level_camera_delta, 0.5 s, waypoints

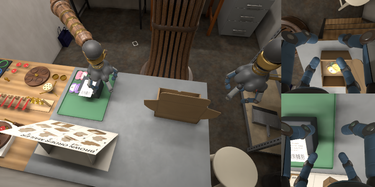R -238 749 513, -5 100 8, 56 9 -82, 88, tips 0 -54 179, 54 0 179, 0 54 179, -54 0 179. L 439 664 376, 0 100 0, 54 0 -84, 71, tips 0 45 179, 45 0 179, 0 -45 179, -45 -1 179. Base. Camera 862, -3 86 50, 100 4 0

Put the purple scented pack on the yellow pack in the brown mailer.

R315504551506498504501t500500500i501500500m500500500r500500500 L500500500500500500501t500500500i500500500m500499501r501500499 B500500500
